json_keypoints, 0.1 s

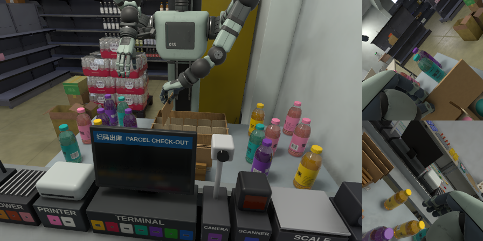R 472 -143 254, 0 0 -100, 100 0 0, 81, tips 13 -10 103, 18 89 104, 3 90 105, -11 90 102. L 425 -11 114, -7 -19 -98, 8 98 -19, 0, tips 13 -37 103, 18 -45 106, 5 -46 105, -10 -48 101. Base. Camera 1199 130 468, -86 -10 -49, -12 99 0
{"right": {"points": [472.2, -142.8, 373.8, 421.9, -142.9, 253.8, 522.5, -142.9, 253.8], "thumb": [12.5, -10.3, 103.3], "index": [17.8, 89.0, 104.3], "middle": [3.3, 89.6, 105.3], "ring": [-10.6, 89.9, 102.2]}, "left": {"points": [432.4, 11.7, 232.0, 425.3, -1.2, 112.5, 423.8, -20.8, 116.4], "thumb": [13.4, -37.2, 103.2], "index": [17.8, -45.4, 105.9], "middle": [4.8, -46.4, 104.7], "ring": [-10.3, -47.8, 100.8]}, "base": [0.0, 0.0, 0.000]}

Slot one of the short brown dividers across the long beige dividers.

{"right": {"points": [472.1, -142.8, 373.8, 421.9, -142.8, 253.8, 522.5, -142.8, 253.8]}, "left": {"points": [436.3, 13.9, 228.2, 427.2, 0.7, 108.9, 426.3, -19.3, 112.9], "thumb": [18.8, -71.3, 78.3], "index": [15.2, -17.6, 89.1], "middle": [4.3, -35.3, 98.5], "ring": [-10.0, -44.7, 99.5]}}
